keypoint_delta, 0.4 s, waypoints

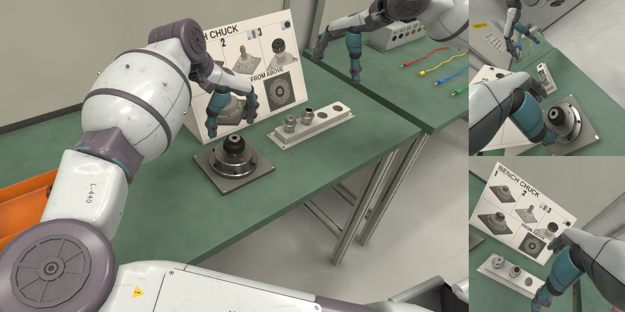R 295 458 845, 0 100 0, -56 0 83, 119, tips 21 -13 152, 30 129 154, 6 130 155. L 9 516 651, -1 100 0, -81 -1 -59, 87, tips 22 -5 153, 30 -113 155, 6 -111 155. Camera 669, 2 69 72, 100 -3 0

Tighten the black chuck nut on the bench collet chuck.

R499499499500500501500500501t500500500i500500500m500500500 L451468462507501450497501546t499518499i500487500m500483500
